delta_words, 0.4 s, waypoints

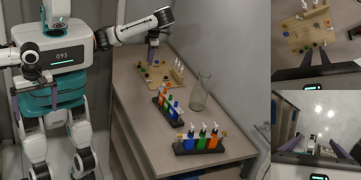R -297 831 956, 0 100 0, -87 0 -49, 128. L 181 974 1645, 0 100 -1, 12 -1 -99, 31. Base. Camera 1088, 6 58 81, 100 -10 0

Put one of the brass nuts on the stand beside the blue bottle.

R right 0 tipaway 0 L left 35 down 25 away 118 ccw 26 B500500500
